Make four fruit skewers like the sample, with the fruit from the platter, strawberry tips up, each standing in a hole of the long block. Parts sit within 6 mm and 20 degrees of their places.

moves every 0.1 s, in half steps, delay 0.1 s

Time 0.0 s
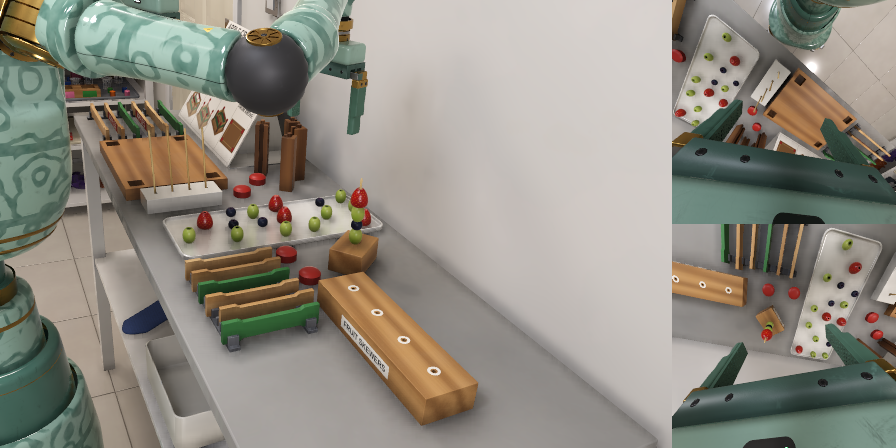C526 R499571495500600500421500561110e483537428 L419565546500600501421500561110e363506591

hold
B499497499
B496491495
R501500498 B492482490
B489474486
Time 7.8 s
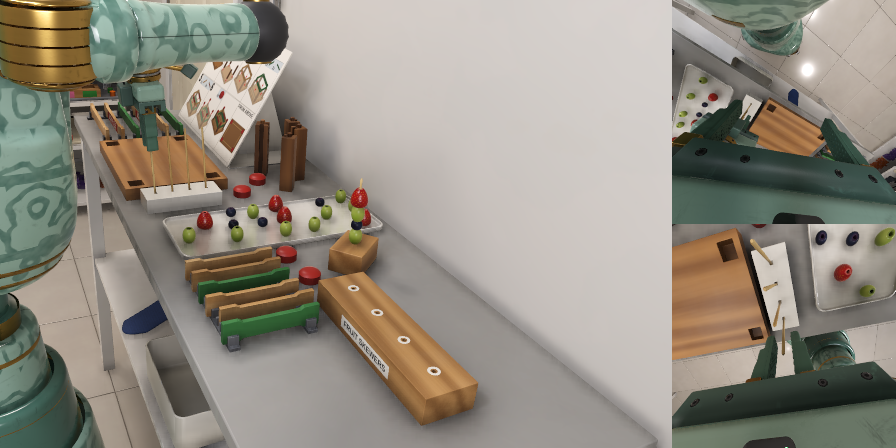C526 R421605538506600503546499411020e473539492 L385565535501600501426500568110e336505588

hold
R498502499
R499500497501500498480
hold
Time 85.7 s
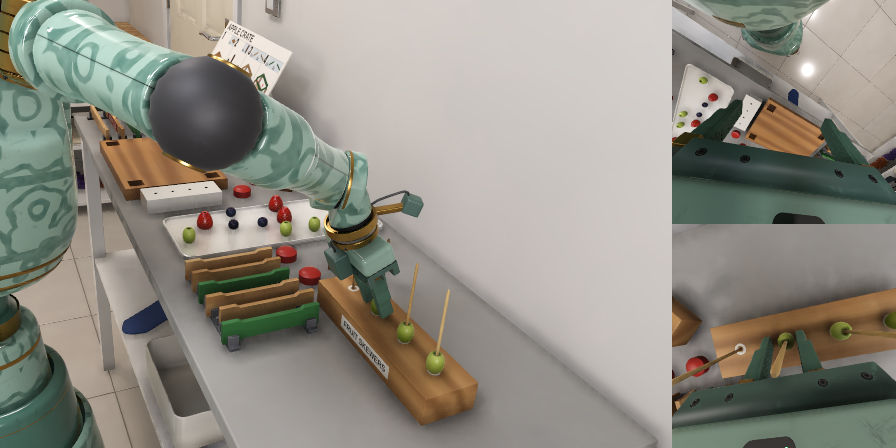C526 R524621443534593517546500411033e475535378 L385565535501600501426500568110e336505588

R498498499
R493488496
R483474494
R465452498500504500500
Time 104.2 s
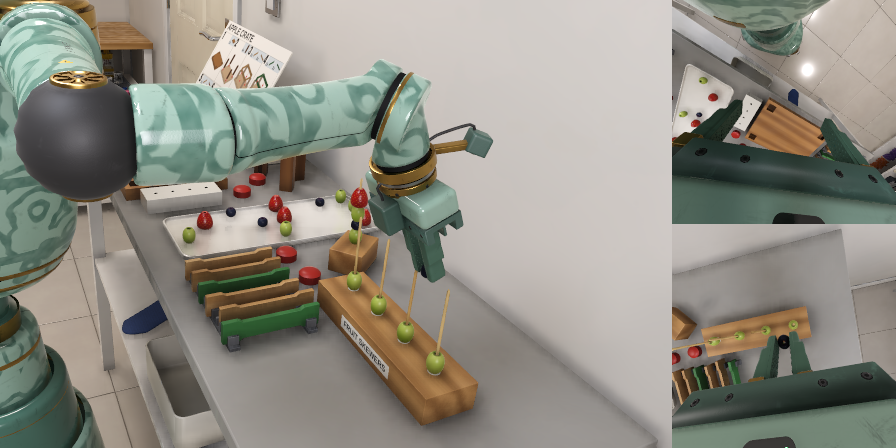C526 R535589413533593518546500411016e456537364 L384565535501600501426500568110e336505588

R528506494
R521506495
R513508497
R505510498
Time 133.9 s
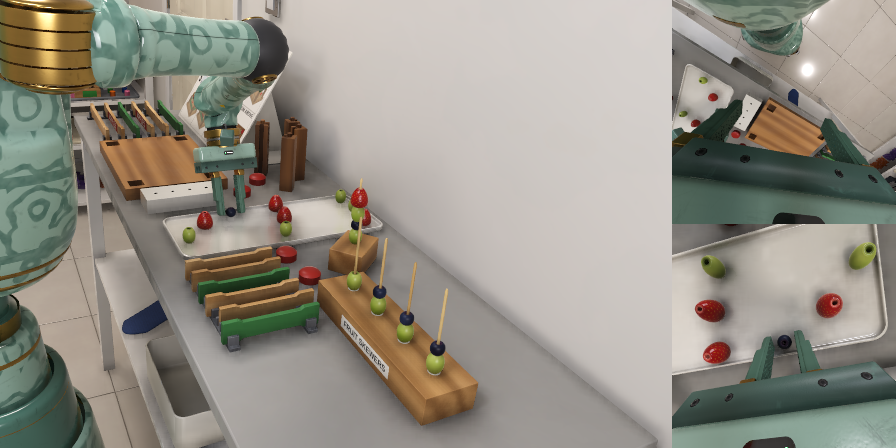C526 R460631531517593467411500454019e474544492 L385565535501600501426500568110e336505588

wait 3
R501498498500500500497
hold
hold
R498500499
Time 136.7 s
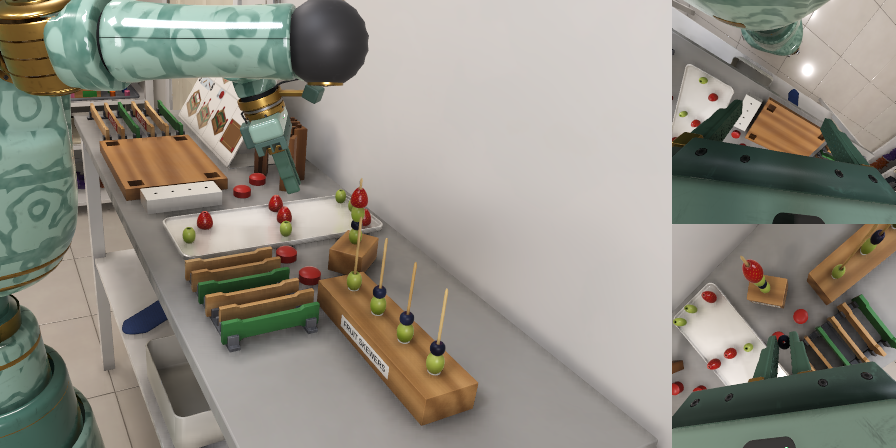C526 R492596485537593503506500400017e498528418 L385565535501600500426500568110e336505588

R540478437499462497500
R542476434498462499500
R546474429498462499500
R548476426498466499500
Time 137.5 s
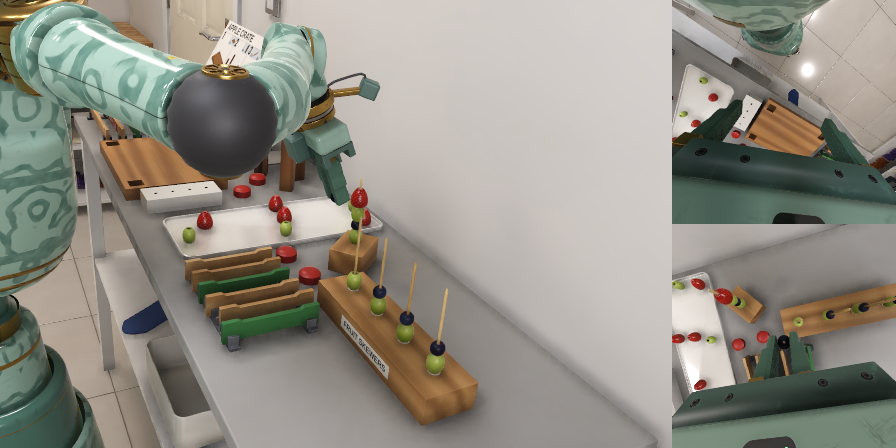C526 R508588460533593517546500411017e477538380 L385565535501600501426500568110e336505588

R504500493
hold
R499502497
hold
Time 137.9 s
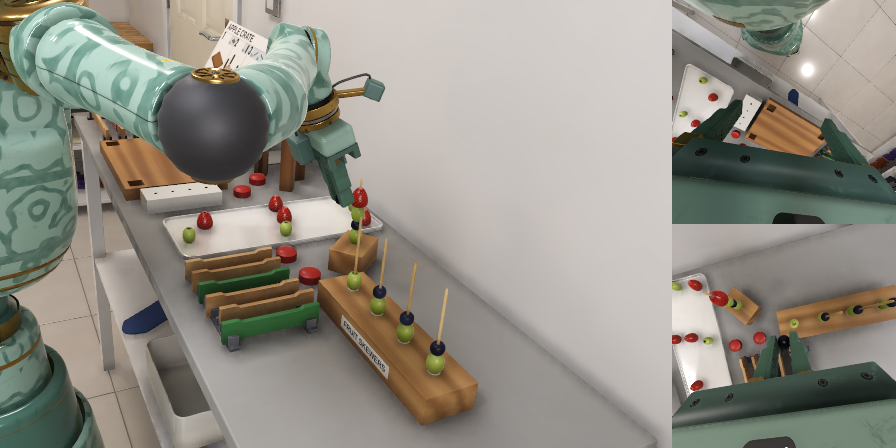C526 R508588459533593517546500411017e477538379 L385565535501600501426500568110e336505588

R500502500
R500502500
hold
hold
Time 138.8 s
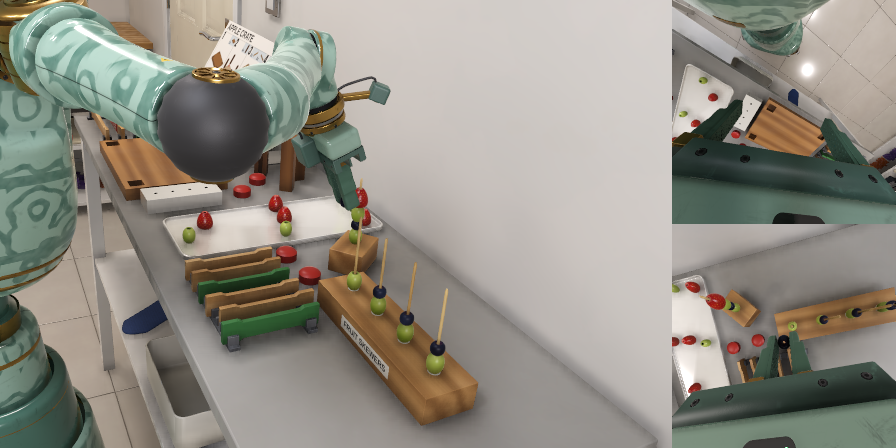C526 R512589459533593517546500411017e477538379 L385565535501600501426500568110e336505588

R521506495
R513508497
R505510498
R502514501
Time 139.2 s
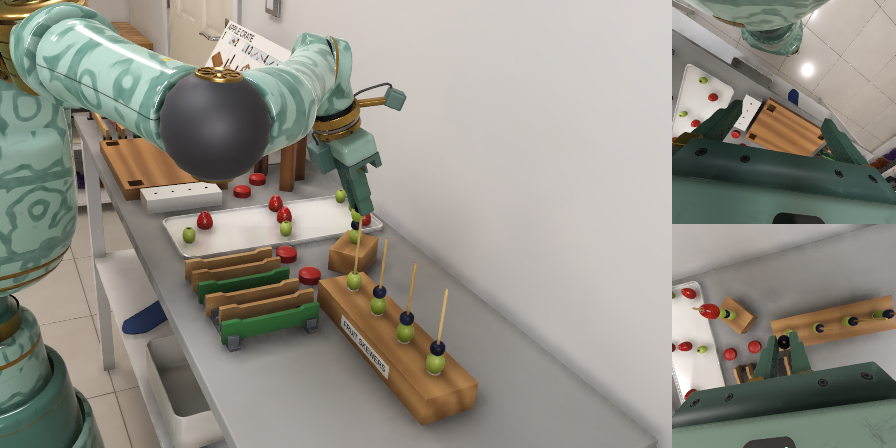C526 R516591458533593517546500411017e477538379 L385565535501600501426500568110e336505588

R500518500
R498522499
R498528499
R500536500
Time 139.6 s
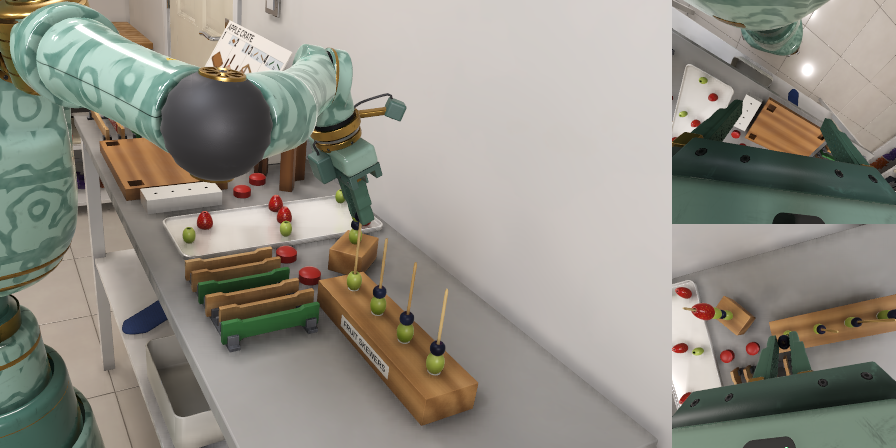C526 R516596458533593517546500411017e477538380 L385565535501600501426500568110e336505588

R500550500
R498562499
R498564499500498500500
R498556499
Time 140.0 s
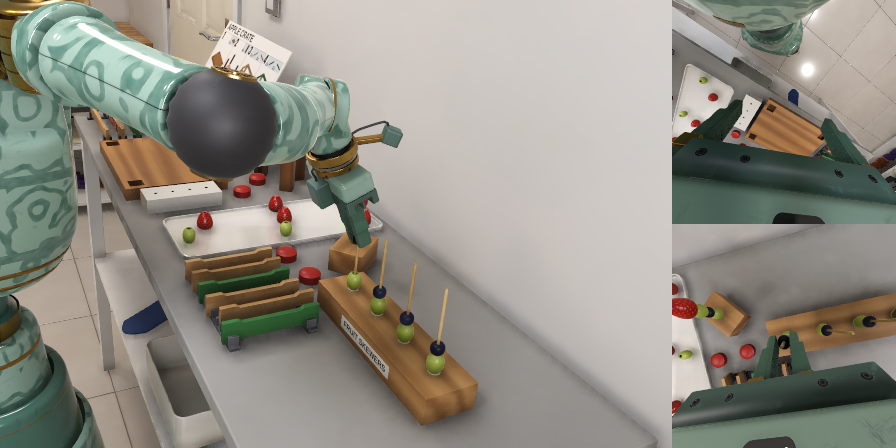C526 R516608458533593517546500411017e479538381 L385565535501600501426500568110e336505588

R497540501
R498526499
hold
R498502499
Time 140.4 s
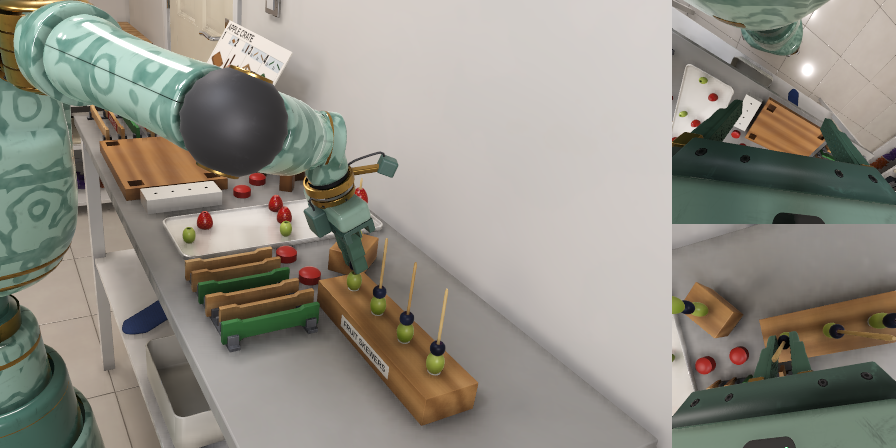C526 R516615458533593517546500411017e480538383 L385565535501600501426500568110e336505588

hold
hold
R500500500500500500513
hold
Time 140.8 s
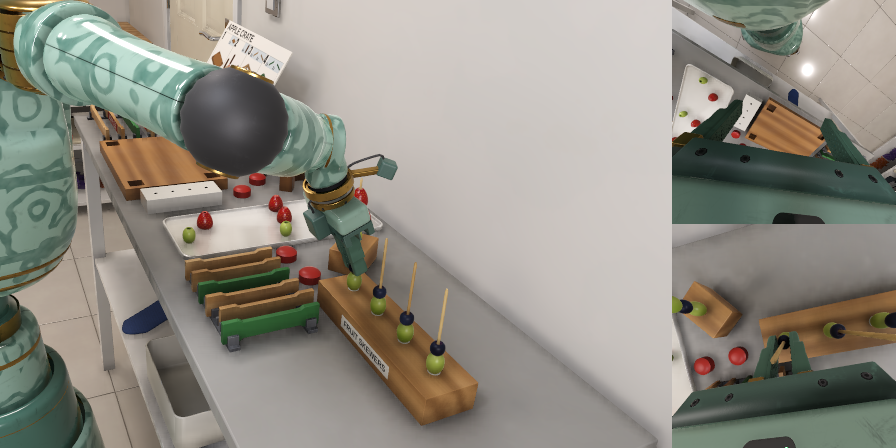C526 R516615458533593517546500411017e480538383 L385565535501600501426500568110e336505588

hold
hold
R498496499
R492488498
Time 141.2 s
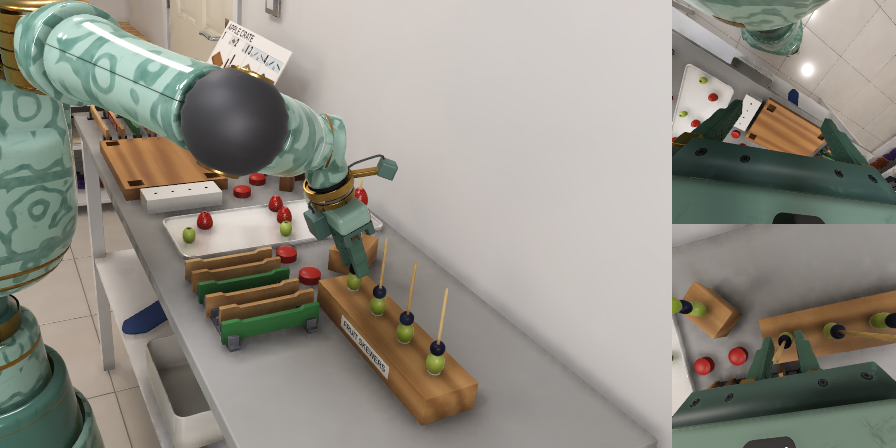C526 R516614458533593517546500411030e480538383 L385565535501600501426500568110e336505588

R482478500500502500500
R467468513500508500500
R453462532500514500500
R448470559500520500500
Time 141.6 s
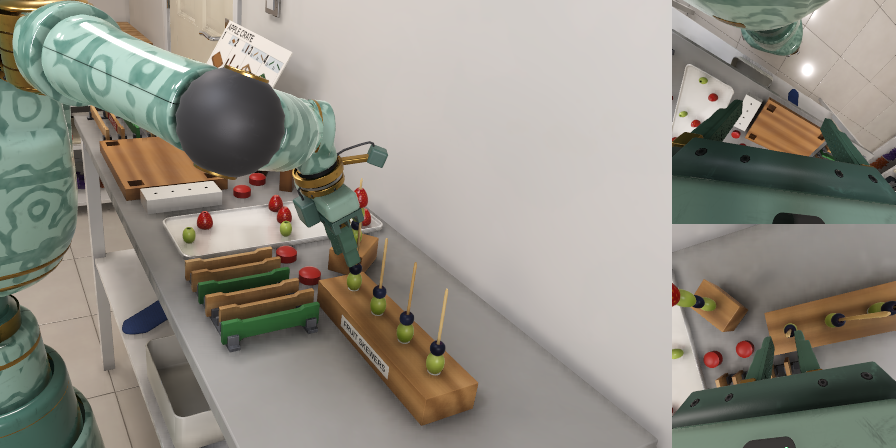C526 R508607462534593515540500408030e481537383 L385565535501600501426500568110e336505588

R451482581500524500500e566480591
R455496591502528501500e573472623
R459504596502532501500
R462510595502534501500
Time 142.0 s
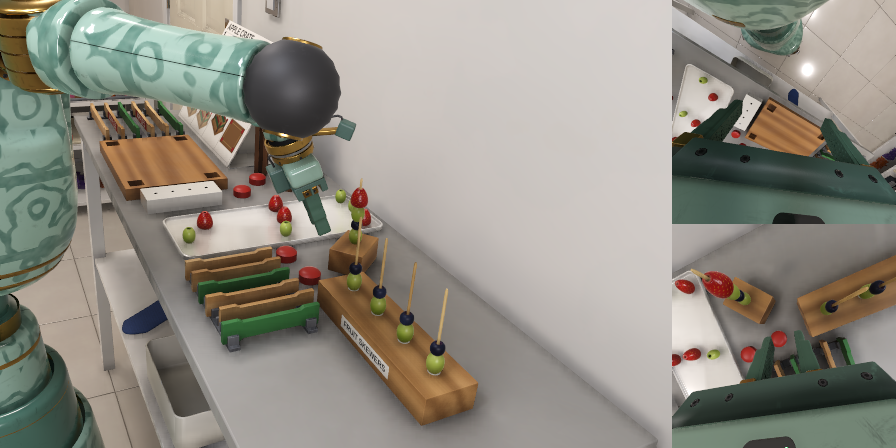C526 R500607478537593508523500403030e495533407 L385565535500600501426500568110e336505588

R464514596502534501504
R466520595502532501500
R469524594502530501500
R470528592501526503500
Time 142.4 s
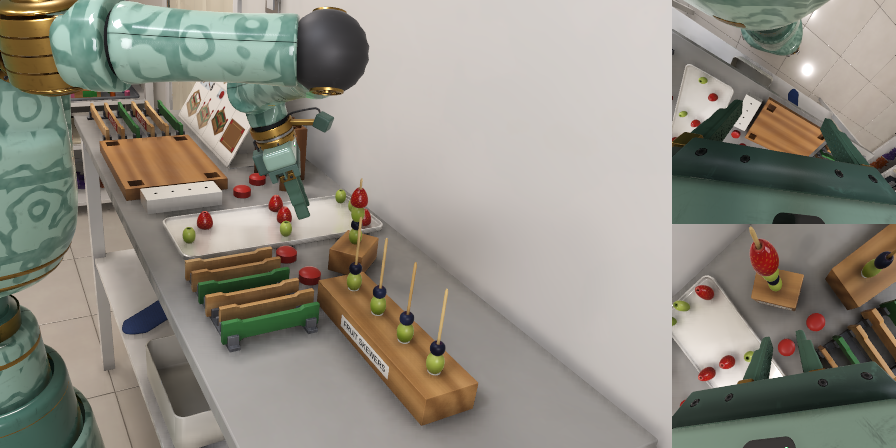C526 R493611498538593499499500400034e499531439 L385565535500600501426500568110e336505588

R472530584501522503500
R476528566500514500500
R484524546501508498500
R492516525
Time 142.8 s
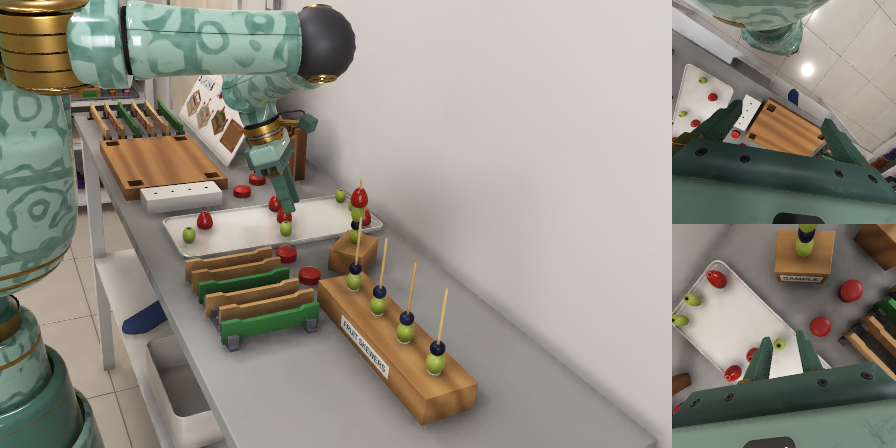C526 R489617513538592494487499401034e496534458 L385565535501600501426500568110e336505588

R496510512502500501500
hold
R499502502
hold
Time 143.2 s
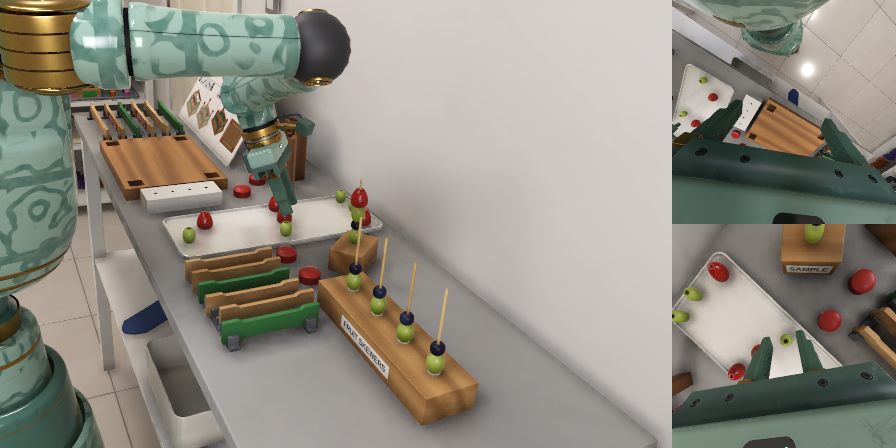C526 R488619515537593495487500401034e495535460 L385565535501600501426500568110e336505588

hold
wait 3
R500510500
R498522499
R496538498
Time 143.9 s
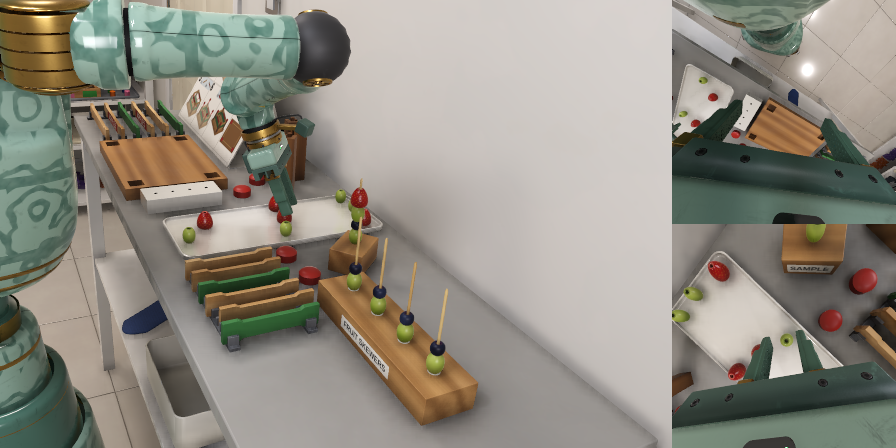C526 R488620515537593495487500401034e495537460 L385565535501600501426500568110e336505588

R496548498
R498544499
R498530499
R498514499
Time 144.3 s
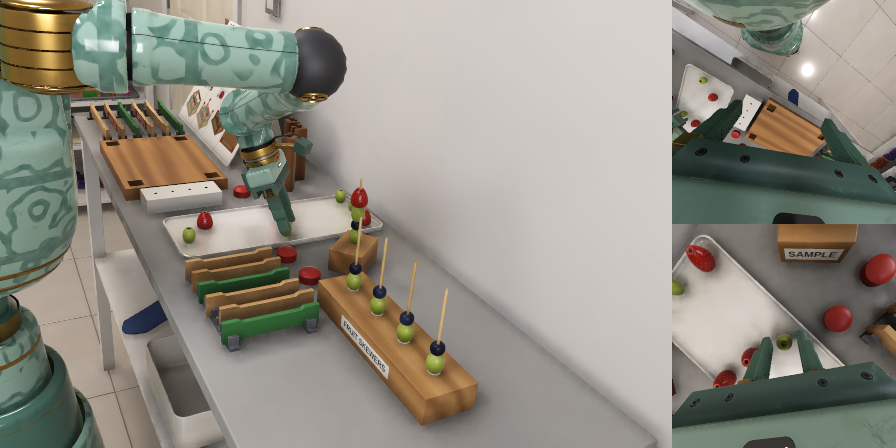C526 R488629515537593495487500401034e494542461 L385565535501600501426500568110e336505588

hold
hold
R500500500500500500485
hold
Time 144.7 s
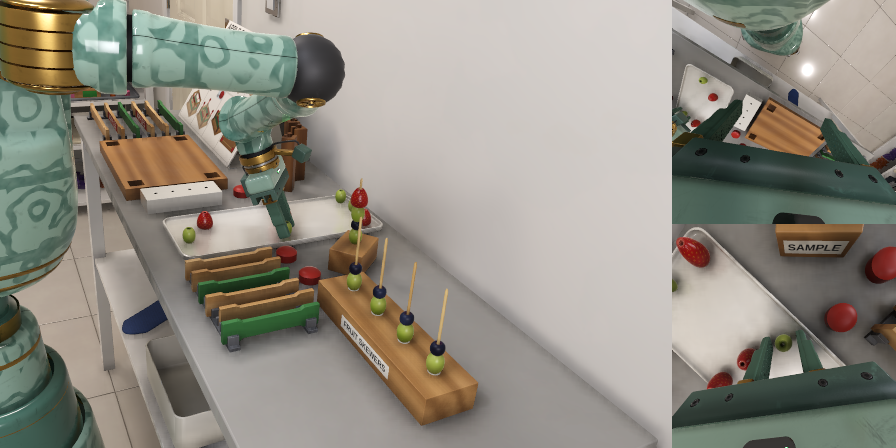C526 R488630515537593495487500401031e494543462 L385565535501600501426500568110e336505588

hold
hold
R498500499500500500497
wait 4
R501484498
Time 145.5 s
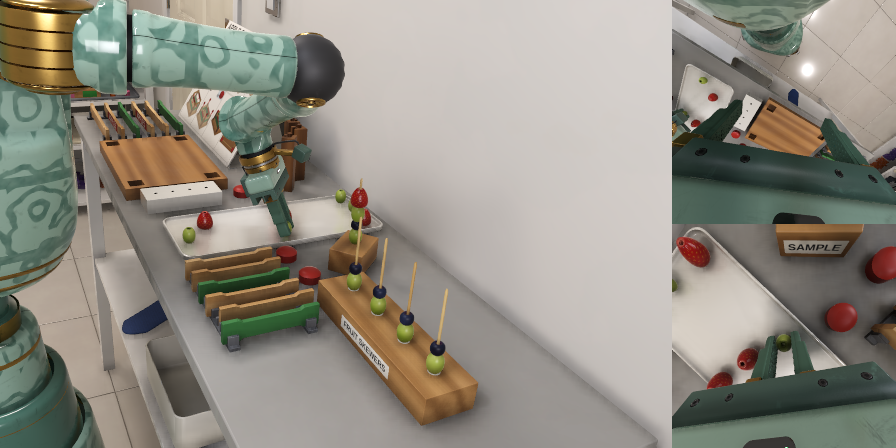C526 R488630515537593495487500401020e494543462 L385565535501600501426500568110e336505588

R503466495
R512444477500496500500
R520428456500492500500
R530424435500488500500
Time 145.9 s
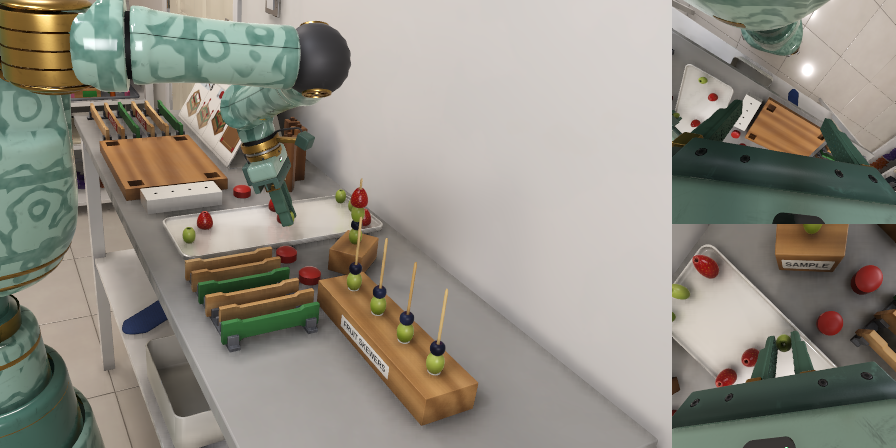C526 R490620510537593496490500401020e497536454 L385565535501600500426500568110e336505588

R537428422500486500500e517454394
R540436415500484500500
R540440410498484499500
R542444407498484499500
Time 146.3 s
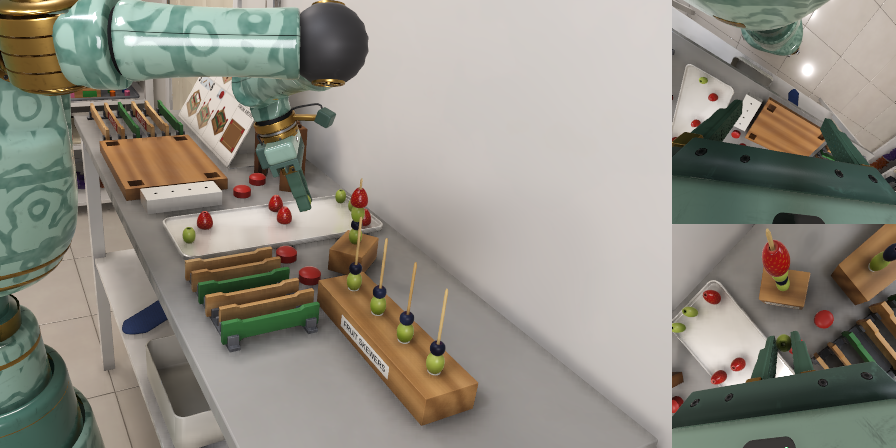C526 R498604491537593501503500400020e499529429 L385565535501600500426500568110e336505588

R542446407498482499500
R543450405498482499500
R544452403498482499500
R545456402498482499500
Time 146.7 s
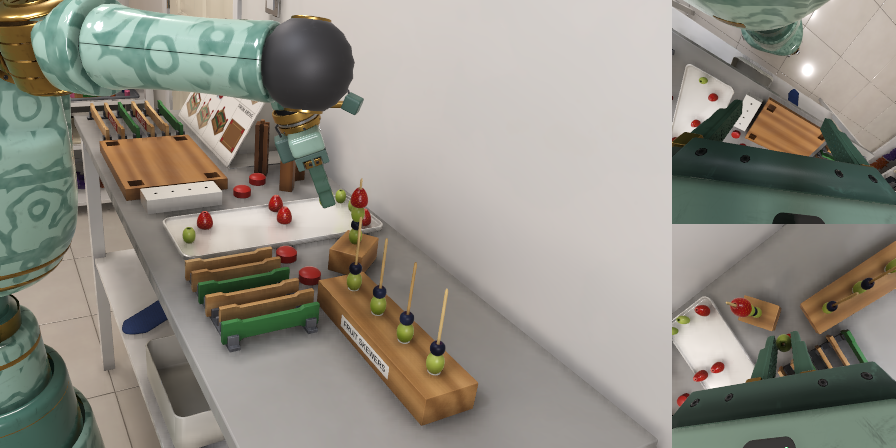C526 R507594471536593507516501401020e491531400 L385565535501600500426500568110e336505588

R545458402498480499500
R545462400498482499500
R544466399498482499500
R544470399498482499500e424550433
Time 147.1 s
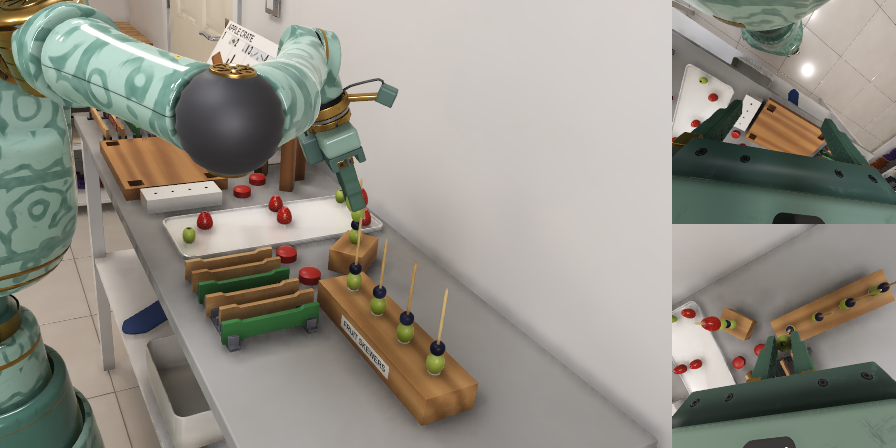C526 R515587453535593511528501404020e475539378 L385565535501600500426500568110e336505588

R545474397498484499500
R545482397498484499500
R545490397496484498500e447536471
R544498399498486499500e456534480
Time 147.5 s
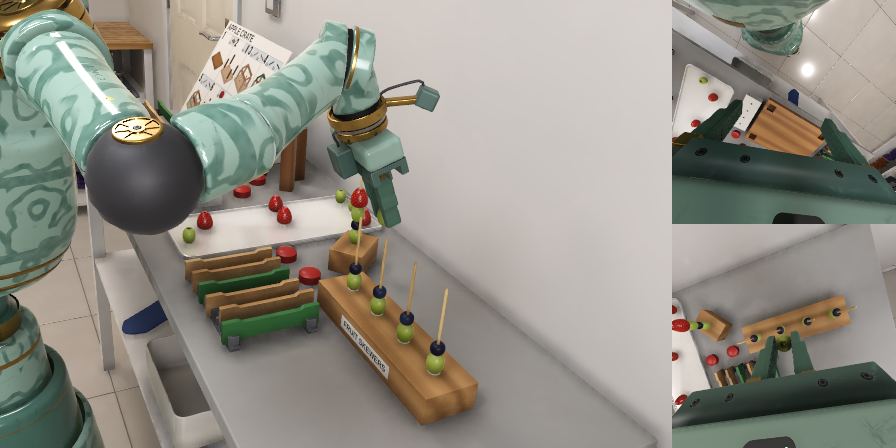C526 R525583432534593515540500408020e462549369 L385565535501600501426500568110e336505588

R541508404498488499500e464530487
R532516422498492499500e473522491
R522520446498496499500e484518496
R512514470
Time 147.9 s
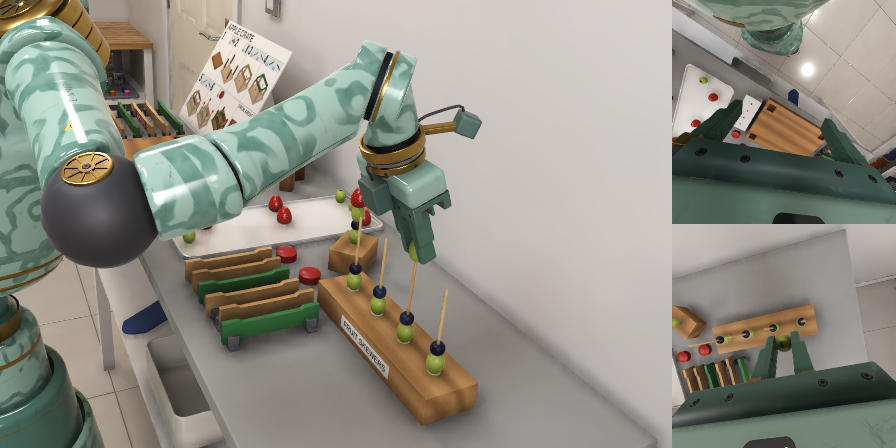C526 R532586415533593518546500411020e456554367 L385565535501600501426500568110e336505588

R507508486
R504502493
R501502498
R500502500
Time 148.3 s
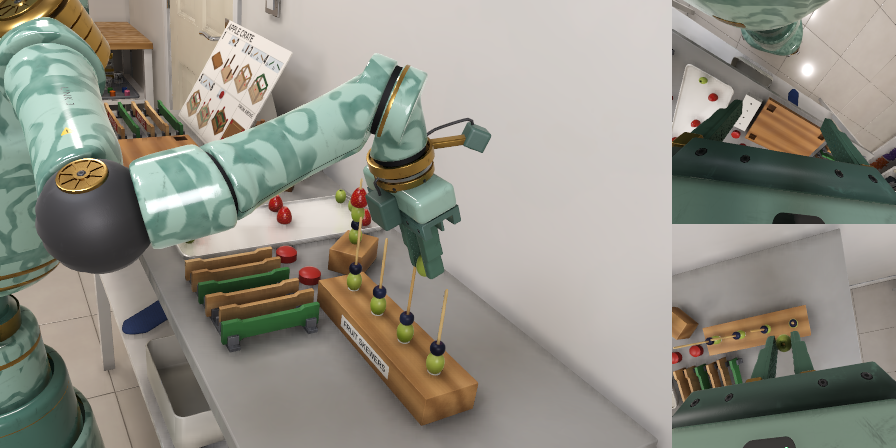C526 R533588413533593517546500411020e455555367 L385565535501600501426500568110e336505588

R500502500
R500502500
hold
R498500499
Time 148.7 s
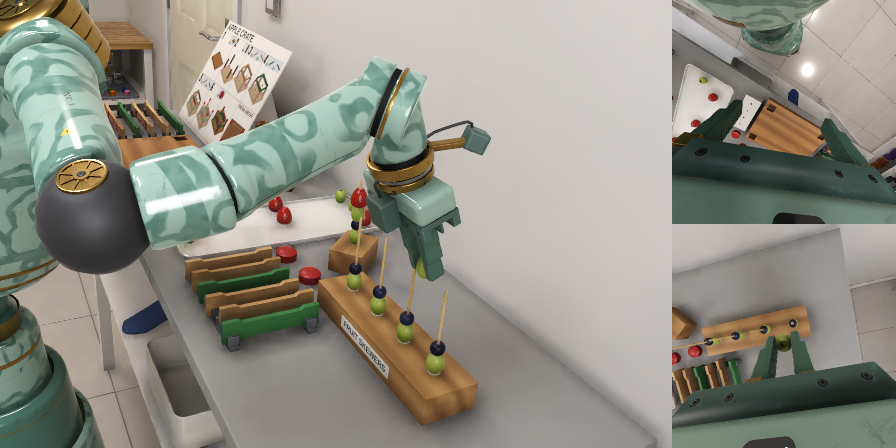C526 R533588413533593517546500411020e455555367 L385565535501600501426500568110e336505588

hold
hold
hold
R512500499
R523502498
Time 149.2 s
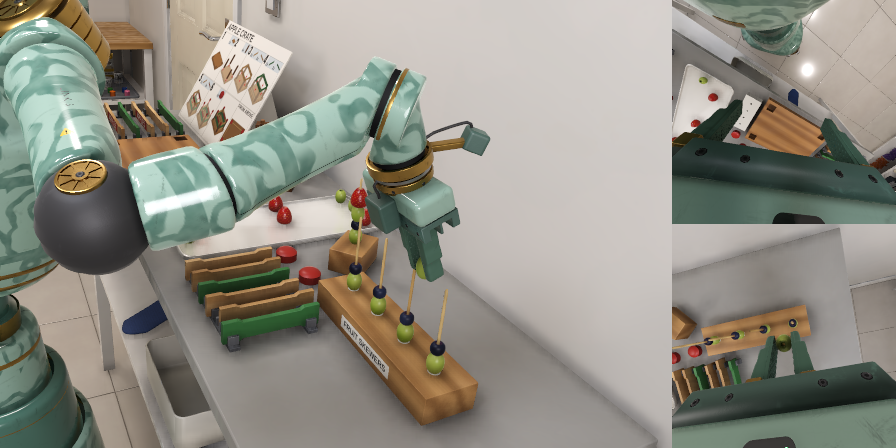C526 R534588413533593517546500411020e456555367 L385565535501600501426500568110e336505588

R528504498
R526506497
R521504499
R512506499
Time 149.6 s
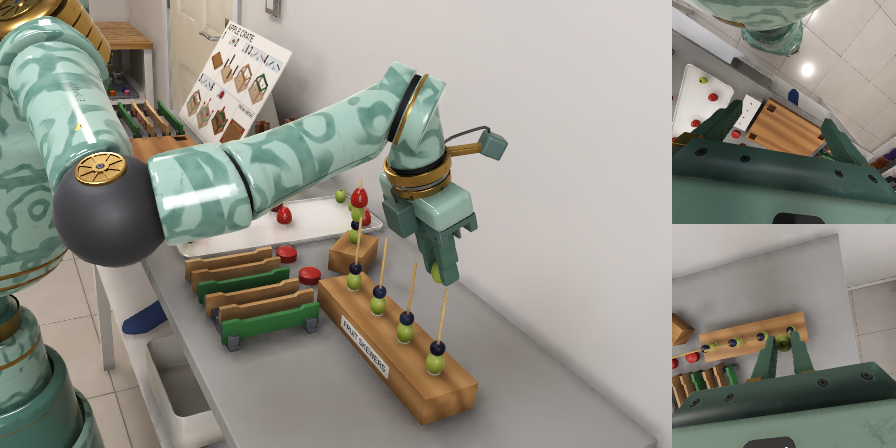C526 R539589413533593517546500411020e459553368 L385565535501600501426500568110e336505588

R505510498e503508504
R501514498e498514504
R498518499e496508500
R498524499e496508500
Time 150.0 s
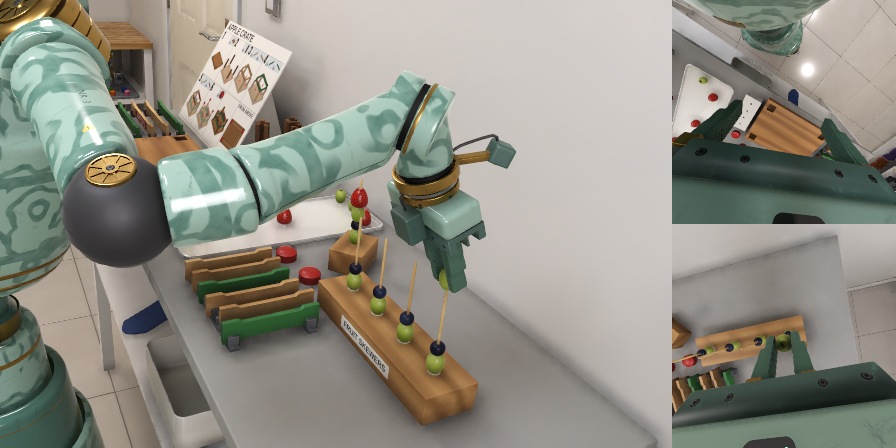C526 R540592413533593517546500411020e459555369 L385565535501600501426500568110e336505588

R498534499
R501544498
R501558498
R501564498e494520504
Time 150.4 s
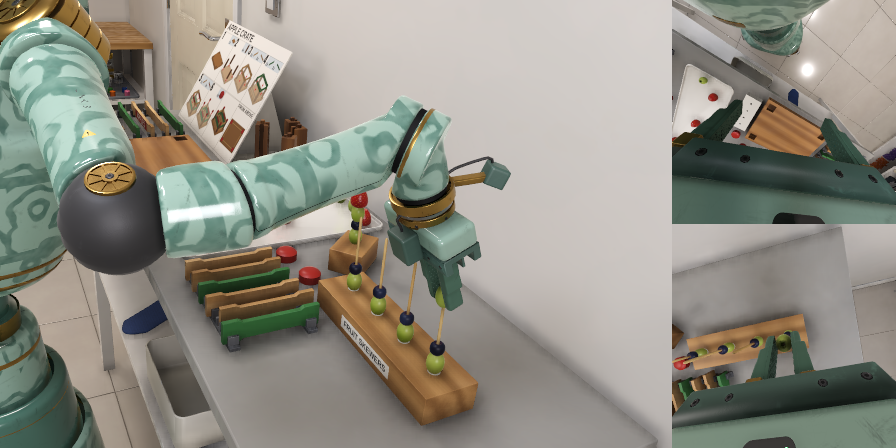C526 R540602412533593517546500411020e458557369 L385565535501600501426500568110e336505588

R501552498
R501532498
R498514499
R498504499
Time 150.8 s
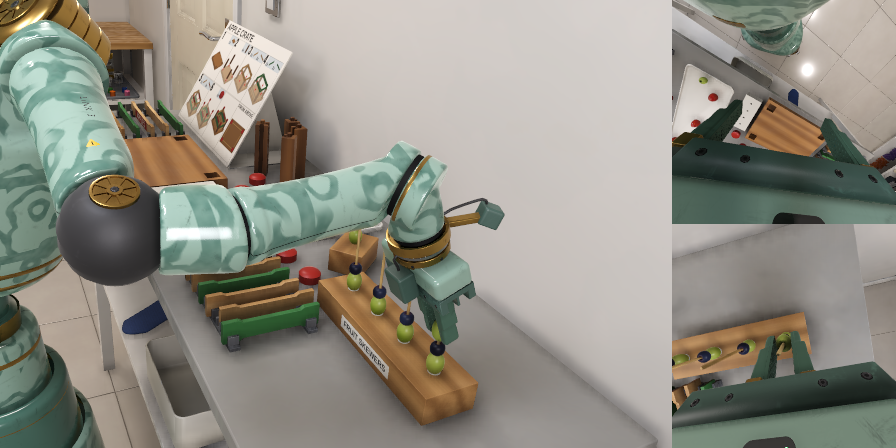C526 R540610412533593517546500411020e458559369 L385565535501600501426500568110e336505588

hold
hold
R500498500500500500513
hold
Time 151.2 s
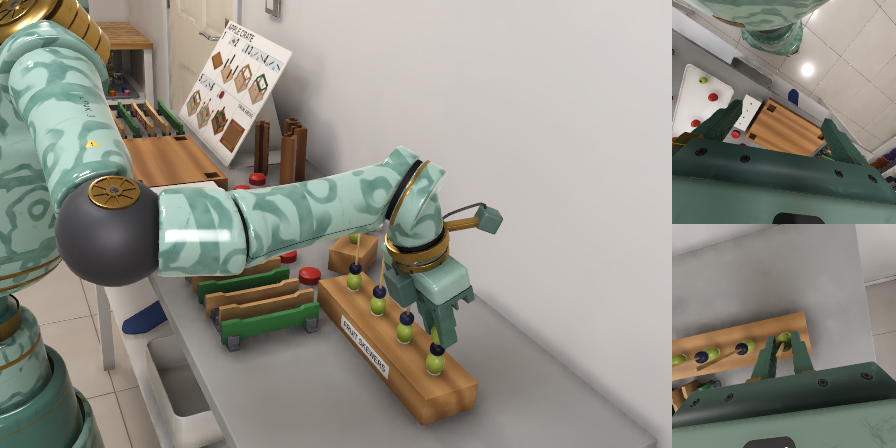C526 R540610412533593517546500411020e458559369 L385565535501600501426500568110e336505588

hold
hold
R498498499
R490488497
R480474495
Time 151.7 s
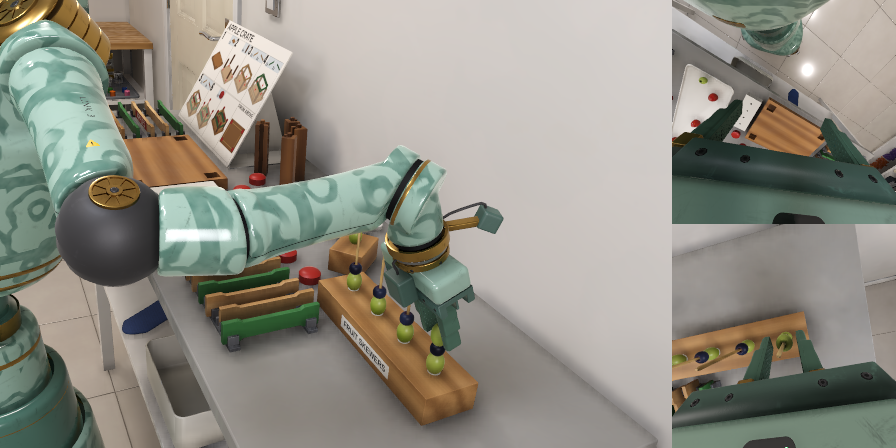C526 R540610412533593517546500411033e457559369 L385565535501600501426500568110e336505588

R467450495e471502486
R454430502
R448422523501500498500
R448424546
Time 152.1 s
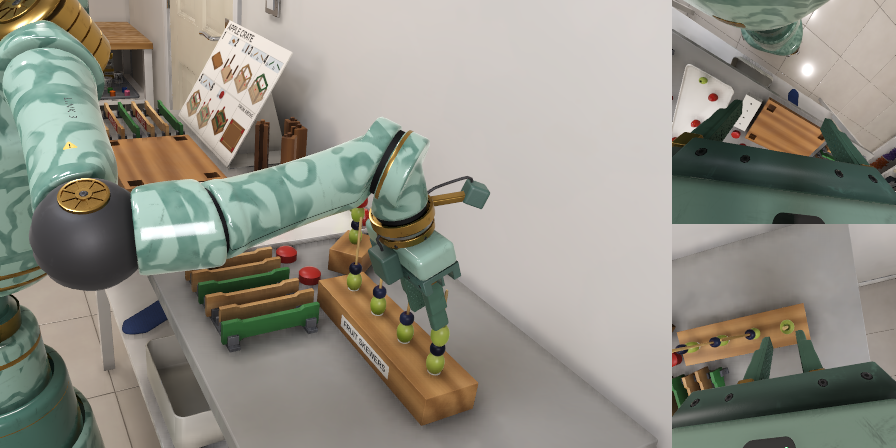C526 R532598412534592517546500411033e452557366 L385565535500600501426500568110e336505588

R456432570501500498500e514474498
R466444586e536474509
R475456599503498499500
R481468605503498499500
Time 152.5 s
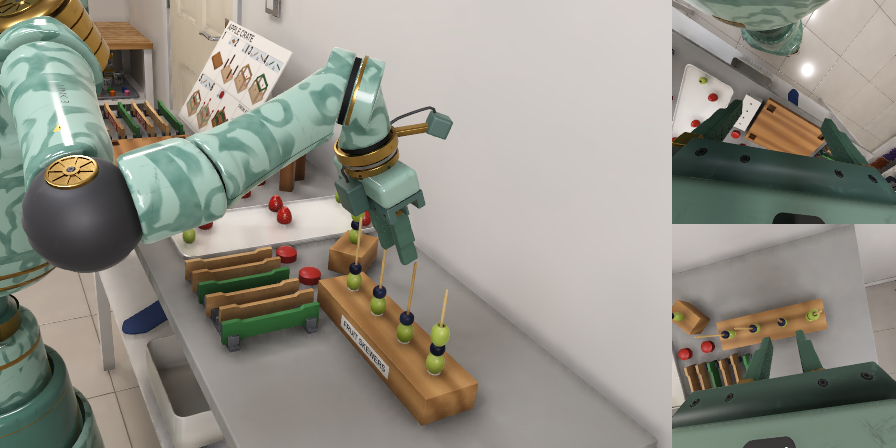C526 R523584430536592518546499411033e458551367 L385565535501600501426500568110e336505588

R484478608504500497500
R488484610
R490490609
R494494611504498497500
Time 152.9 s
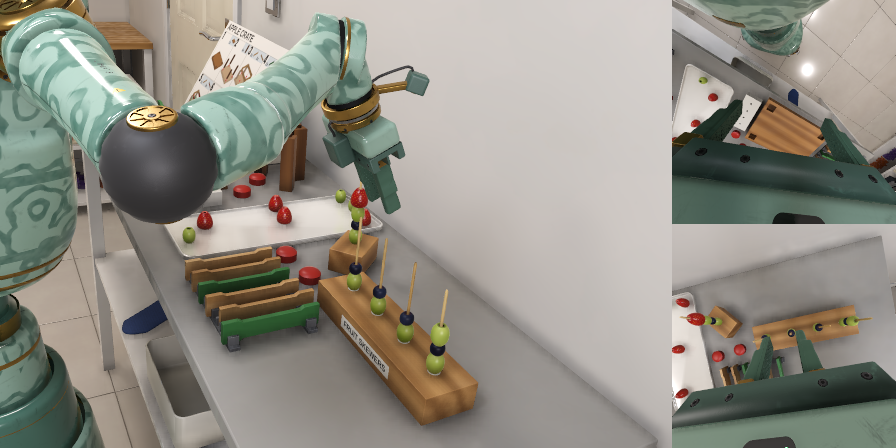C526 R521581450537591519546500411033e473541376 L385565535501600501426500568110e336505588

R497500610
R497504610504500497500
R497508610502500496500
R499512609502498496500e555458596 Le501500498
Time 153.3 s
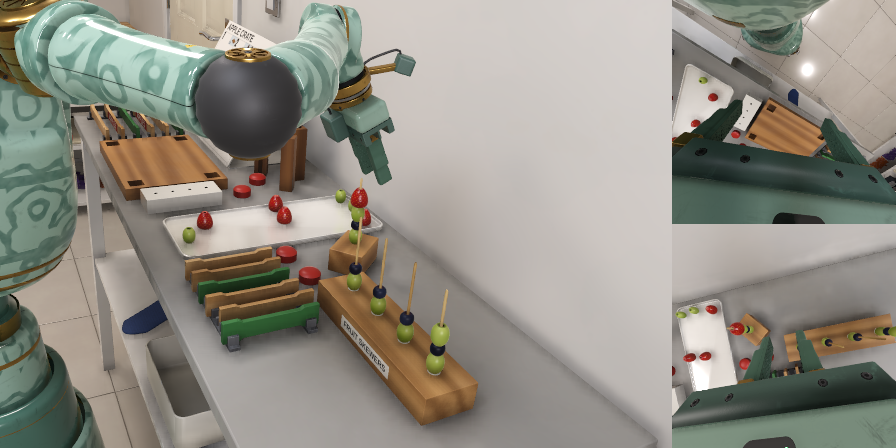C526 R520581473539590520546500411033e488531393 L385565535501600501426500568110e336505588

R500518607504498497500
R503520606504500496500
R501524606
R501528606
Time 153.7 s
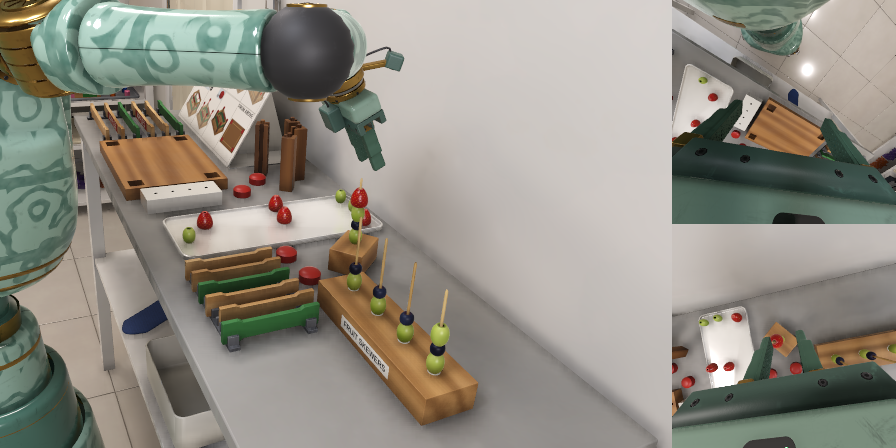C526 R521586498541589520546499411033e497525416 L385565535501600501426500568110e336505588

R502534604504498497500
R503538602
R502542599504500497500
R501548597502500496500e495518605
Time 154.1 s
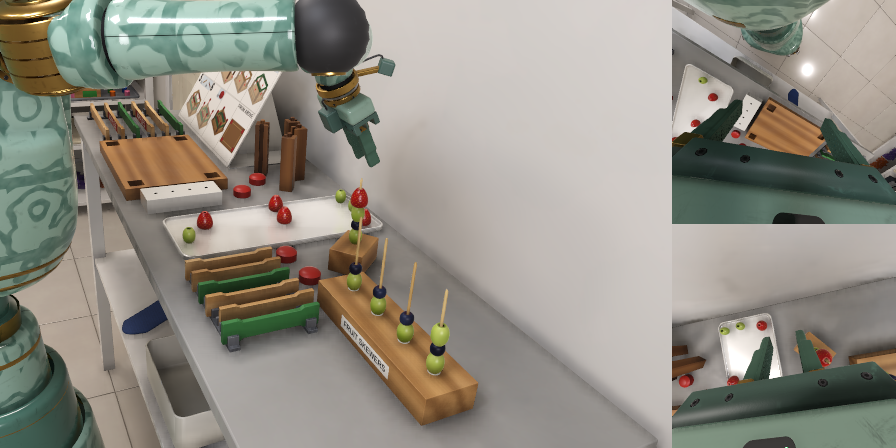C526 R521593517542588521546500411033e499527439 L385565535501600501426500568110e336505588

R501554592502500496500e489524595
R502560586e483536592
R501566579504500497500e479544583
R500568572
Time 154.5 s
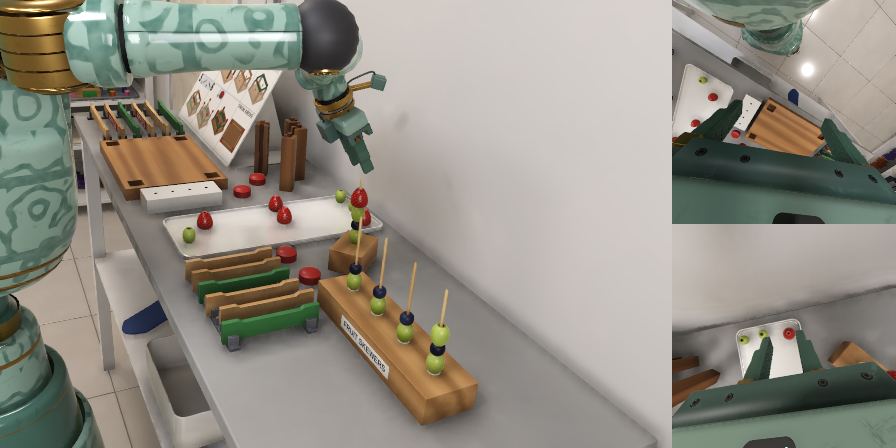C526 R521605537543588522546500411033e496534459 L385565535501600501426500568110e336505588

R498558553
R499546533
R503526517
R503514508
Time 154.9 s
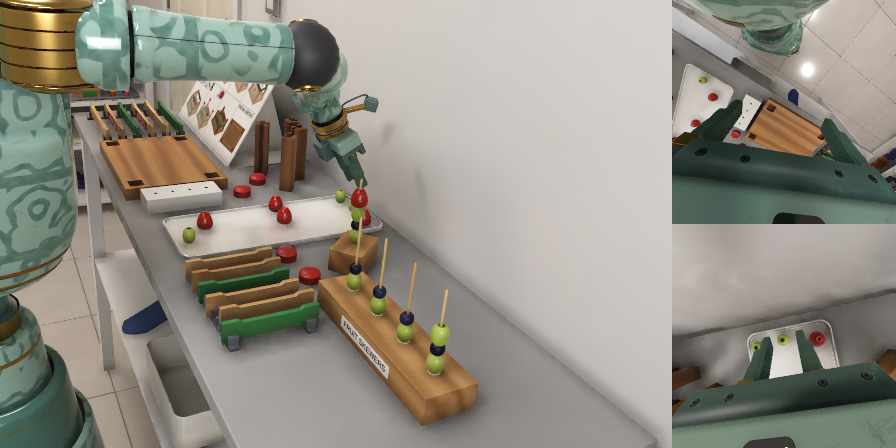C526 R520617547544587523546500411033e491541469 L385565535501600501426500568110e336505588

R501504503501500498500
R500502500
hold
hold
